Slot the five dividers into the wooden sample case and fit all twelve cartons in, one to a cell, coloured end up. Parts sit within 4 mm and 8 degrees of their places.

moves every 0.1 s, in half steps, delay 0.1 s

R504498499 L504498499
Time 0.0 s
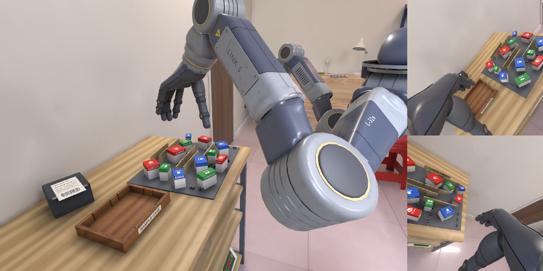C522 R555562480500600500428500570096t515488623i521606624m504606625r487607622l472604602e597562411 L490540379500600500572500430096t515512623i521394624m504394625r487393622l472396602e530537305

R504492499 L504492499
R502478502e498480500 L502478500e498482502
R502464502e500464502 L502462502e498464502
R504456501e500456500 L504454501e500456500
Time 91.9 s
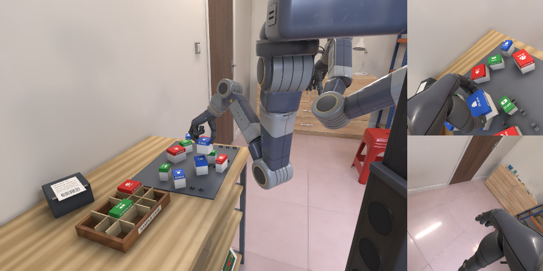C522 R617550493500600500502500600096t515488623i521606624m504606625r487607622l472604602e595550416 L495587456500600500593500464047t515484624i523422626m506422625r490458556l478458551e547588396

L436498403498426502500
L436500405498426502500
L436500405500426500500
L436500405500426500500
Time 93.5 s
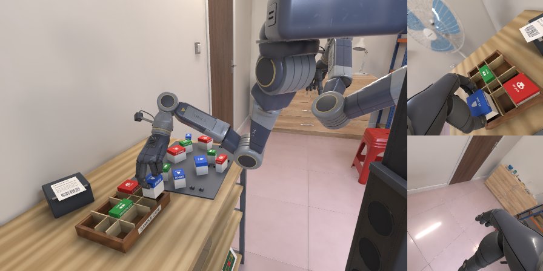C522 R617550493500600500502500600096t515488623i521606624m504606625r487607622l472604602e595550416 L456593400500600500539500592047t515484624i523422626m506422625r490457556l478458551e534581415

hold
L504500501500500502500
L505502503
L502504502500502502500
L500506498
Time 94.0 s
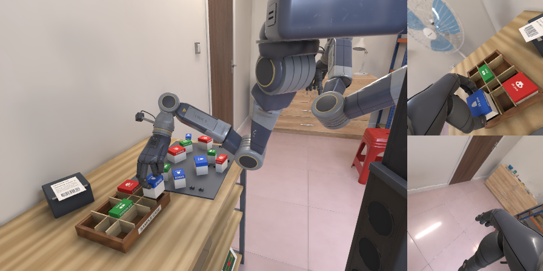C522 R617550493500600500502500600096t515488623i521606624m504606625r487607622l472604602e595550416 L456594401499600500539500592047t515484624i523422626m506422625r490457556l478458551e535581414

L497506497
L495506495
L497506497
L502506498
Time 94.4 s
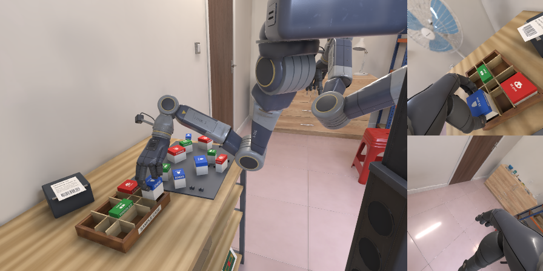C522 R617550493500600500502500600096t515488623i521606624m504606625r487607622l472604602e595550416 L455596400499600500540501592047t515484624i523422626m506422625r490457556l478458551e535582414

L504508499
L504508499
L504508499
L504510499
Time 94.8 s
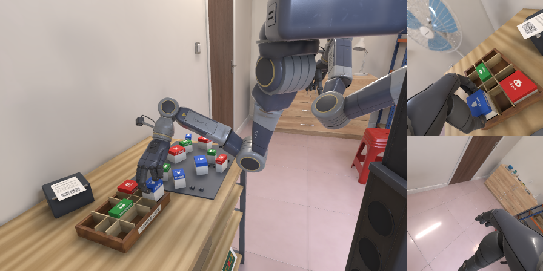C522 R617550493500600500502500600096t515488623i521606624m504606625r487607622l472604602e595550416 L456598401499600500540500592047t515484624i523422626m506422625r490457556l478458551e536582413

L502510498
L502508498
L502510498
L502510500
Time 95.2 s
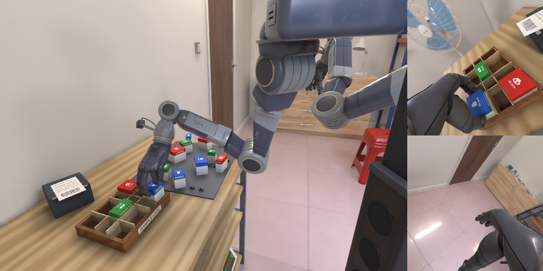C522 R617550493500600500502500600096t515488623i521606624m504606625r487607622l472604602e595550416 L456600401499600500540501592047t515484624i523422626m506422625r490457556l478458551e537583412

L502510500
L503508497
L503508497
L502508498
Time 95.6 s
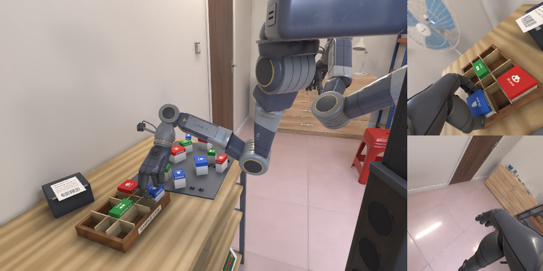C522 R617550493500600500502500600096t515488623i521606624m504606625r487607622l472604602e595550416 L456603401499600500540501592047t515484624i523422626m506422625r490457556l478458551e538583410

L502508498
hold
hold
Lt500493500i500503500m500503500
Lt500497500i500501500m500501500
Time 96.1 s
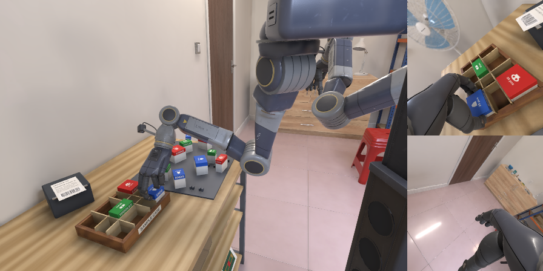C522 R617550493500600500502500600096t515488623i521606624m504606625r487607622l472604602e595550416 L456604401498600500540501592047t515485624i523423626m506423625r490457556l478458551e538584410

L502500500t500501500i500499500m500499500
Lt500501500i500498500m500498500
Lt500503500i500497500m500497500
L502494498t500500499i500499500m500499500
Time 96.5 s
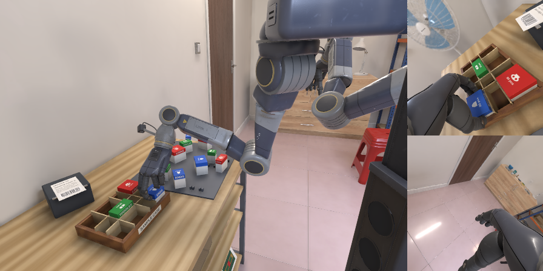C522 R617550493500600500502500600096t515488623i521606624m504606625r487607622l472604602e595550416 L456604401498600500540501592050t515486624i523421626m506422625r490457556l478458551e538584410

L502478500t500503500i500497500m500496501
L502462508500502500500t500510500i500489500m500489501r500502503l500501501
L506458546500508500500r500501503l501502505
L511466586500514500500r500502506l500501504
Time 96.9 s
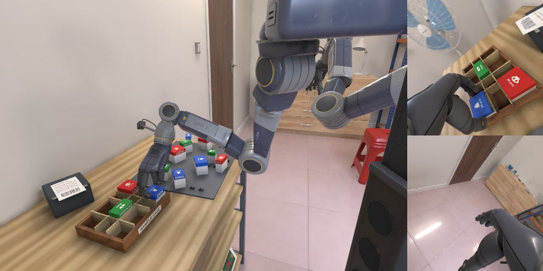C522 R616550493500600500502500600096t515488623i521606624m504606625r487607622l472604602e595550416 L456600401499600500540501592059t515490624i524416626m506416625r490457556l478459551e537583412

L513480608500516500500r500501504l500501503
L515492614500518500500l500500502
L515498615500518500500r500500502
L515498614500518500500r500500502l501500502
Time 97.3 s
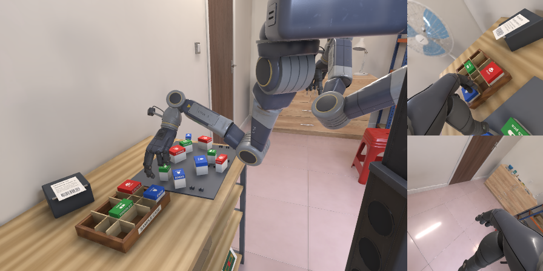C522 R617550493500600500502500600096t515488623i521606624m504606625r487607622l472604602e595550416 L458595424499600500551501586073t515497624i524409626m506410626r490459562l478460556e538579419

L515498614500518500500r500500502
L515498614502518498500r500500502l500500502
L515498614502518498500r500500502
L514500612502518500500
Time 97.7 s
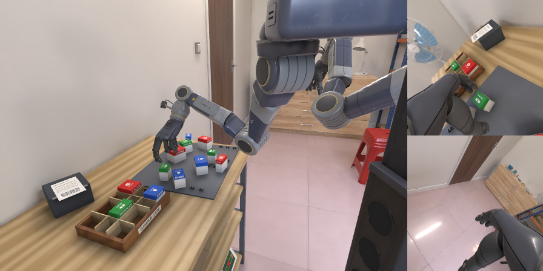C522 R617550493500600500502500600096t515488623i521606624m504606625r487607622l472604602e595550416 L461596449500600499562501578073t515498624i524409626m506410626r490459564l479460558e538573428

L513504608502516500500r500501501l501501501
L511508598502516500500
L509512570502512500500
L507514540502506500500
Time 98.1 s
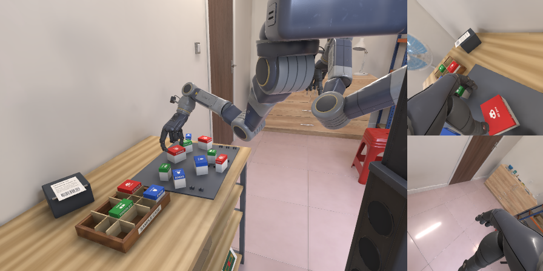C522 R617550493500600500502500600096t515488623i521606624m504606625r487607622l472604602e595550416 L464597473500600499571501570073t515498624i524409626m506410626r490460566l479461560e536564437

L503510516
hold
hold
hold
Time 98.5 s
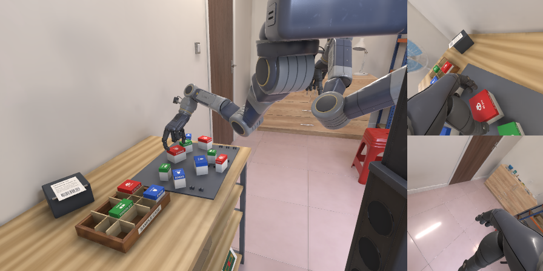C522 R617550493500600500502500600096t515488623i521606624m504606625r487607622l472604602e595550415 L464599479500600500573500568073t515498624i524409626m506410626r490460566l479461560e535562439

L501512496
L501524496t500495500i500503500m500504500
L501526496i500504500m500505500
L502522498t500495500m500505500
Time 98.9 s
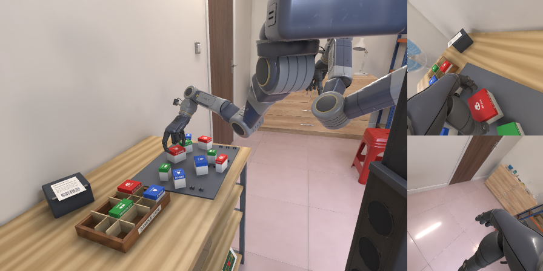C522 R617550493500600500502500600096t515488623i521606624m504606625r487607622l472604602e595550416 L464602479500600500573500568072t515497624i524410626m506410626r490460566l479461560e535563438

L502512498t500495500i500504500m500505500
Lt500495500i500504500m500505500
L503498497t500500501i500504500m500505500
Lt500501500i500504500m500500499
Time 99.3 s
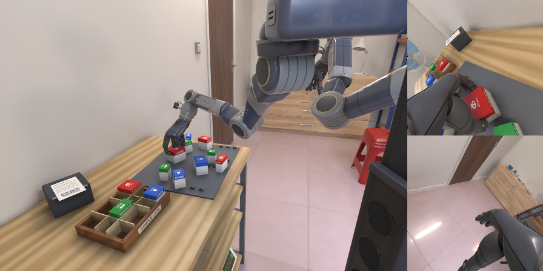C522 R617550493500600500502500600096t515488623i521606624m504606625r487607622l472604602e595550416 L464605479500600500573500568061t515492624i524415626m506416626r490460566l479461560e535564437

Li500504500
Lt500501500i500499500m500501500
Lt500496500i500501500m500504500r500500499l500500499
Lt501491500i500503500m500506500r500500497l500500497
Ll501500497
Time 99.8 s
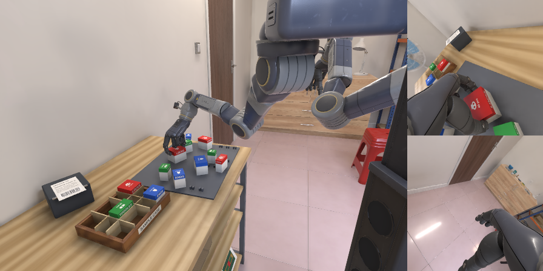C522 R617550493500600500502500600096t515488623i521606624m504606625r487607622l472604602e595550416 L464605479500600500573500568062t515494625i524417626m506417625r490460566l479461560e535564437

L502494498t500491500i500505499m500505499r500500497
L502476498m500506499r500500497l501499497
L499450496500498502500t500491500
L493422479502494502500r500500497l500500498
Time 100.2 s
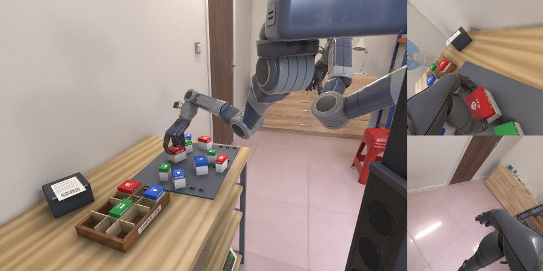C522 R616550493500600500502500600096t515488623i521606624m504606625r487607622l472604602e595550416 L464604479500600500573500568059t515493624i524418625m506419625r490460562l479461556e535563437

L485406458502490500500r500500497l500500498e495482513
L470420429502486498500
L459450405502486498500
L454476391502488500500r500499498l500499498
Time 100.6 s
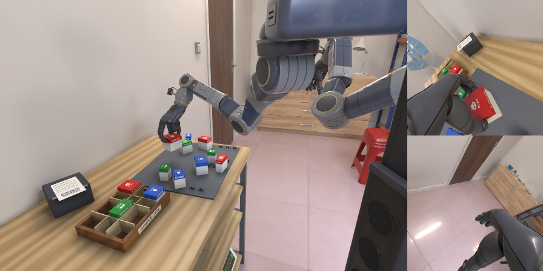C522 R617550493500600500502500600096t515488623i521606624m504606625r487607622l472604602e595550416 L460587470500600501568499573059t515493625i524419625m506419625r490460559l479460553e534561439

L453492387500486500500
L452498386500486500500
L453498387502488500500r499499499l500499499
L453498387502488500500
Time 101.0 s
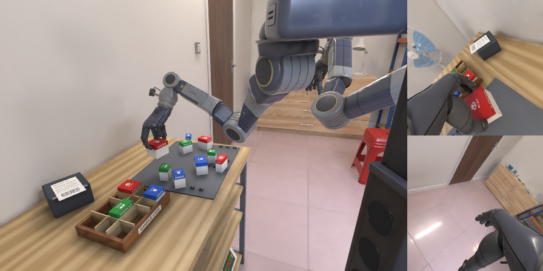C522 R616550493500600500502500600096t515488623i521606624m504606625r487607622l472604602e595550416 L450584446501600503560497580059t515493625i524419625m506419625r491460557l479460551e528566433

L451498388500486500500
L451498388500486500500r500498500l500499500
L453498387502486500500
L453498387502486500500
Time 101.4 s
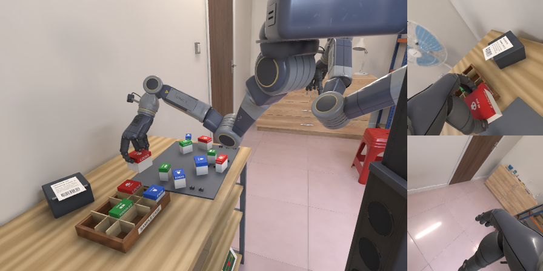C522 R617550493500600500502500600096t515488623i521606624m504606625r487607622l472604602e595550416 L438584422502600504552496585059t515493625i524419625m506419625r490458556l478458551e520568428

L453500387500488500500
L456508391500488498500
L460516402502488500500e456486477
L471522433500490500500
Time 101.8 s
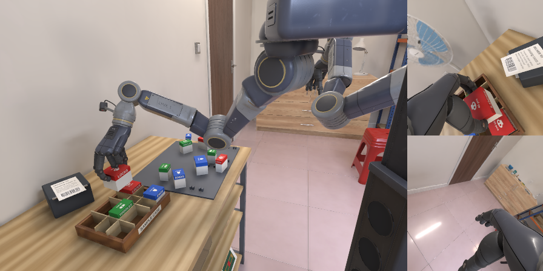C522 R617550493500600500502500600096t515488623i521606624m504606625r487607622l472604602e595550416 L428585397503600505543494590059t515493625i524419625m506419625r490457556l478458551e509566422

L486524464
L497516484500498502500
hold
hold
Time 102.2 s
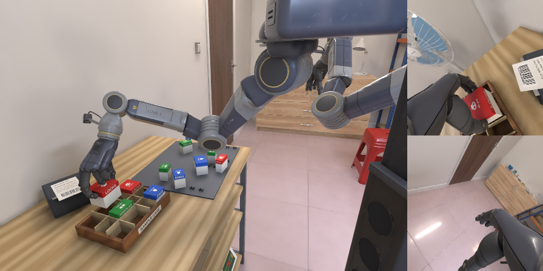C522 R616550493500600500502500600096t515488623i521606624m504606625r487607622l472604602e596550416 L423590387503600506539494592059t515493625i524419625m506419625r490457556l478458551e505565419

hold
hold
hold
L502500500
L502506500500500498500
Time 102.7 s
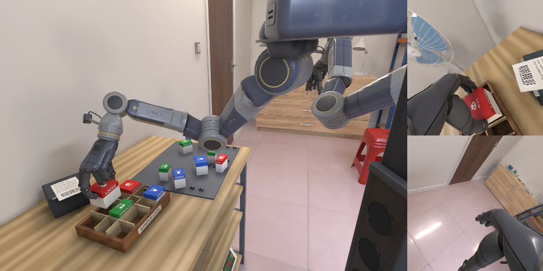C522 R616550493500600500502500600096t515488623i521606624m504606625r487607622l472604602e595550416 L423590387502600506539494592059t515493625i524419625m506419625r490457556l478458551e505565419

L502508498499502496500
L502508498499502496500
L502510498499500496500
L502510498497500497500
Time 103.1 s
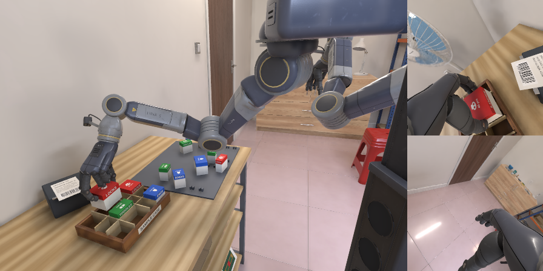C522 R617550493500600500502500600096t515488623i521606624m504606625r487607622l472604602e595550416 L423592388505600505540493592059t515493625i524419625m506419625r490457556l478458551e505566419

L502508498
L502508498
L503506495
L507504492
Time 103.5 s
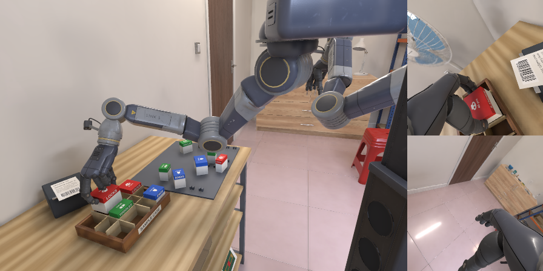C522 R617550493500600500502500600096t515488623i521606624m504606625r487607622l472604602e595550416 L423595387506600504540494592059t515493625i524419625m506419625r490457556l478458551e505566418

L507504492
L504506499498502500500
L502508502495502503500
L503508503495500503500
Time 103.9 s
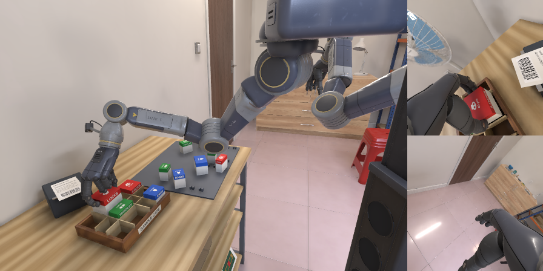C522 R617550493500600500502500600096t515488623i521606624m504606625r487607622l472604602e595550416 L424596387506600503540495591059t515493625i524419625m506419625r490457556l478458551e506567418

L502508502497498503500
L502508502496500501500
L502508502496500501500
L502508500
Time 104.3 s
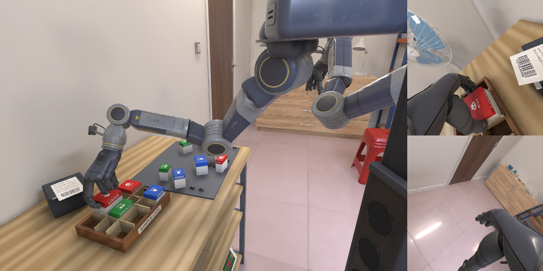C522 R617550493500600500502500600096t515488623i521606624m504606625r487607622l472604602e595550416 L424599387504600499540499592059t515493625i524419625m506419625r490457556l478458551e508569417

L502510500
L502510500
L502510498
L502510498
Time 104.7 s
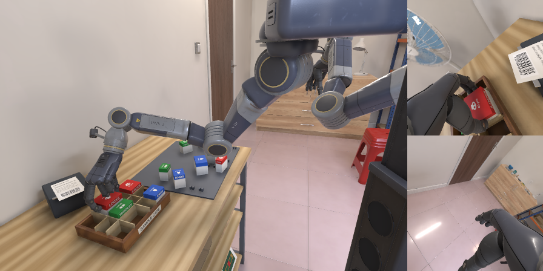C522 R617550493500600500502500600096t515488623i521606624m504606625r487607622l472604602e595550416 L424601388504600499540500592059t515493625i524419625m506419625r490457556l478458551e509569417

L502508498
L502508498
L503508497
L504504499
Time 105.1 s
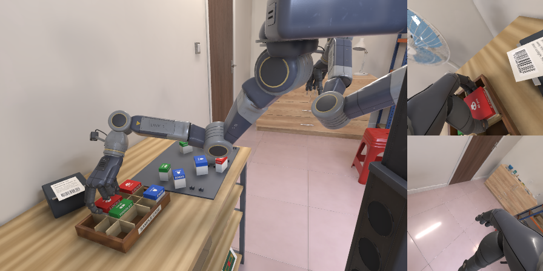C522 R617550493500600500502500600096t515488623i521606624m504606625r487607622l472604602e595550416 L424604387504600499540500592059t515493625i524419625m506419625r490457556l478458551e509570416

L502500500
hold
hold
Lt500495500i500502500m500503500
L502498498t500499500i500501500m500501500
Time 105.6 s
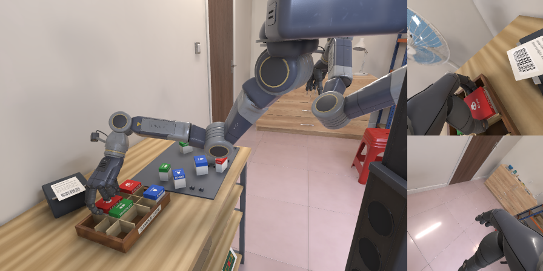C522 R617550493500600500502500600096t515488623i521606624m504606625r487607622l472604602e595550416 L424604388504600498540500592059t515493625i524419625m506419625r490457556l478458551e510570416

Lt500501500i500499500m500499500
Lt500502500i500497500m500497500
L502496500t500503500i500496500m500496500
L502492500t500504500i500493500m500492500r500501502l500501501
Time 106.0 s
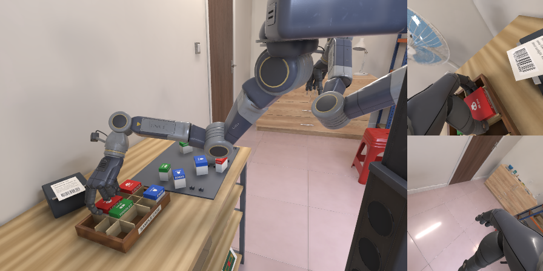C522 R617550493500600500502500600096t515488623i521606624m504606625r487607622l472604602e595550416 L424604388504600498540500592063t515495624i524417625m506417625r490457556l478458551e510570416

L502474502500504500500t500503500l501502503
L509458512498510500500t500498500i500498500m500498500r500502506l501502506
L533460546498524502500r500500504l500501504
L555472582497538503500r500501503
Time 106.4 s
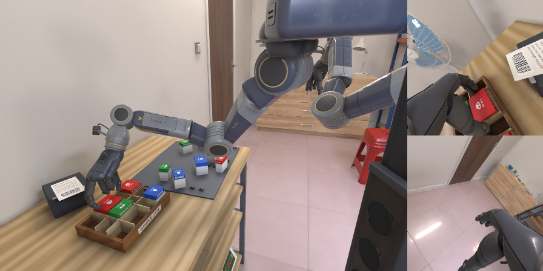C522 R616550493500600500502500600096t515488623i521606624m504606625r487607622l472604602e595550416 L425598390504600498545501589071t515497625i524411625m506411625r490459561l479460555e510570417

L565484600495544503500r500500502l500500502
L568494604494544501500t500499500r500500502
L566500604496546501500r500500502
L566500604496546501500r500500502l501500502
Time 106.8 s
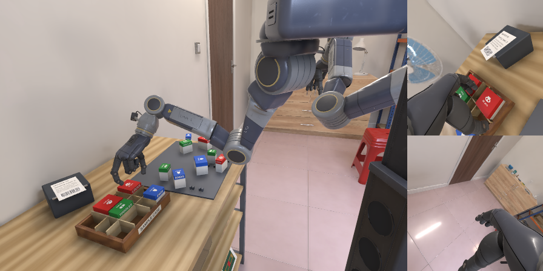C522 R617550493500600500502500600096t515488623i521606624m504606625r487607622l472604602e596550416 L439595413500600493572505569068t515495624i524412625m506412625r490459564l478460558e526577417

L565498602494546501500
L566498604494546499500
L566500604494544499500r500501501l500501501
L566500604494544499500
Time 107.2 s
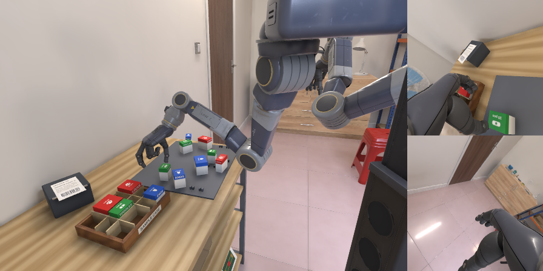C522 R617550493500600500502500600096t515488623i521606624m504606625r487607622l472604602e595550416 L453595436496599489591508540068t515495624i524412625m506412625r490459565l479460559e537582413

L566498604493546497500
L566498604493546497500
L566498604494546499500
L568498604493546497500
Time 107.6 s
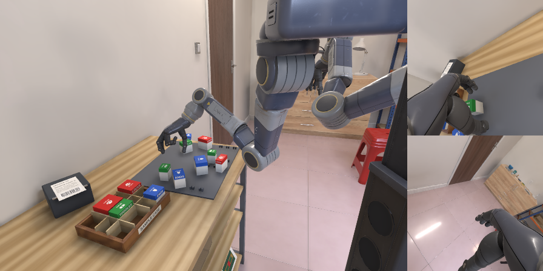C522 R617550493500600500502500600096t515488623i521606624m504606625r487607622l472604602e595550415 L467596459492599485599509505068t515495624i524412625m506412625r490460566l478461560e542582413

L567498602493544497500
L565498602493544497500
L566498604491546498500
L566498604491544498500
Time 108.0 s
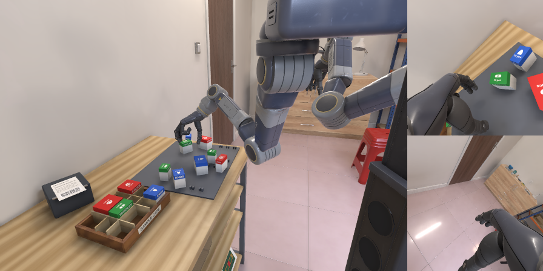C522 R617550493500600500502500600096t515488623i521606624m504606625r487607622l472604602e595550415 L482596482488598482595506471068t515495624i524412625m506412625r490460566l478461560e545580418

L565504598493542495500
L559508590493540495500
L543514566495530497500
L527516539498518498500
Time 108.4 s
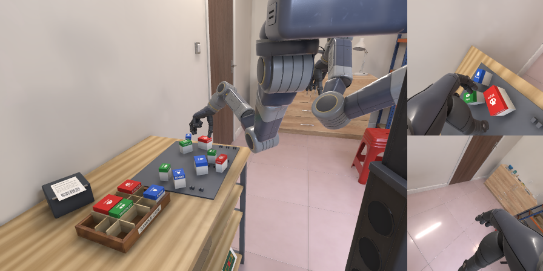C522 R617550493500600500502500600096t515488623i521606624m504606625r487607622l472604602e595550415 L495597504485597479582501443068t515495624i524412625m506412625r490460566l478461560e546574427

L512510516
L505502503502502500500
L502498498
hold
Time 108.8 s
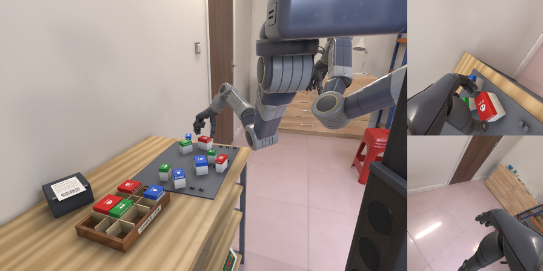C522 R617550493500600500502500600096t515488623i521606624m504606625r487607622l472604602e595550415 L497599507484597480579500438068t515495624i524412625m506412625r490460566l478461560e546572429

hold
hold
L501512496
L501526494t500496500i500505500m500504500
L501528496i500506500m500505500
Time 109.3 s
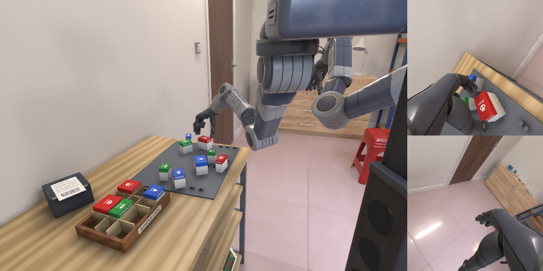C522 R617550493500600500502500600096t515488623i521606624m504606625r487607622l472604602e595550415 L497600507484597480579500438068t515495624i524412625m506412625r490460566l478461560e546573428

L502524498t500496500i500506500m500505500
L502512498t500496500i500506500m500505500
Lt500496500i500505500m500505500
L502498498t500496500i500505500m500505500
